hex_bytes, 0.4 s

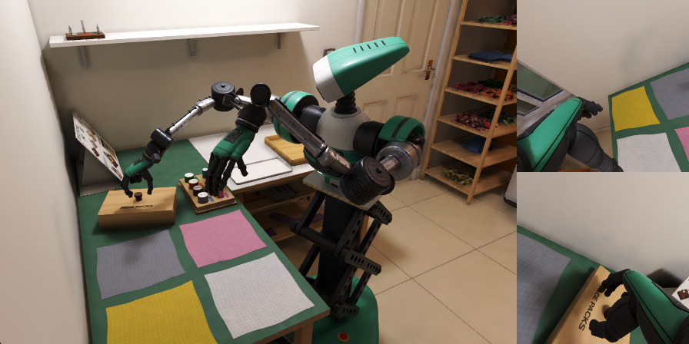R -432 677 1121, 1 100 0, -98 1 -18, 50, tips 15 14 124, 24 79 125, 6 79 125, -10 40 66, -22 38 60. L -78 440 787, 0 100 0, 70 0 71, 96, tips 15 12 123, 21 -106 124, 4 -106 125, -13 -107 122, -28 -104 102. Base. Camera 815, 0 47 88, 100 0 0

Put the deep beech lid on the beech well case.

72784C8278037F9AEC7AA800800800800800800800800800800800800800800800800800800800800800000800800800800800800800800800800800800800800800800800800
